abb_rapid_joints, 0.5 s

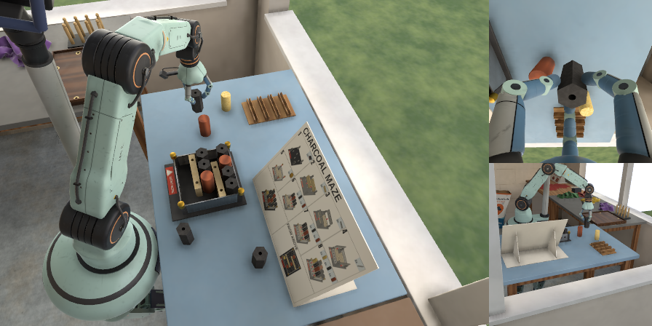R joints -59 25 90 -9 59 3, 264 449 138, 0 0 -100, 49 87 0, 36, tips 0 -25 145, 24 12 146, -24 12 146. Torso joints 238. Base. Camera 231 -367 932, 14 53 -84, 97 -24 1
MoveAbsJ [-59.1,25.3,90.5,-9.3,59.5,3.1], vmax, fine, tool0;
g_MoveTo 36.5;
Set_thumb [0.0,-24.5,144.9];
Set_index [24.3,11.9,145.7];
Set_middle [-24.2,12.2,145.6];
Set_torso [237.9];
Set_base [0.0,0.0,0.0];

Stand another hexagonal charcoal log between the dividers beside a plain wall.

MoveAbsJ [-54.4,10.2,103.3,-8.5,61.3,22.2], vmax, fine, tool0;
g_MoveTo 21.5;
Set_thumb [0.0,-20.3,143.6];
Set_index [13.0,7.2,141.5];
Set_middle [-13.8,8.3,141.4];
